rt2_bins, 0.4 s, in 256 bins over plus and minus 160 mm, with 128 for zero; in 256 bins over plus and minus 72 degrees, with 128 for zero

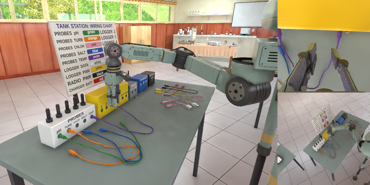R 773 53 87, 0 0 -100, 3 -100 0, 33. Base. Camera 275 750 436, 44 -83 -34, -89 -47 0

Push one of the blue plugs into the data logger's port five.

0 107 207 126 128 128 135 136 128 128 128
